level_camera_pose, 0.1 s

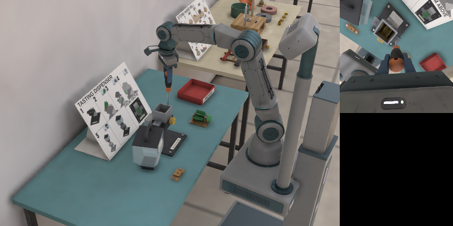R -4 1013 1720, 3 100 1, -35 0 94, 31. Base. Camera 2092, 0 57 82, 100 0 0
R499753680503600501465500594031 B500500500

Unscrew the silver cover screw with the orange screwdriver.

R499754680502600502430500572022
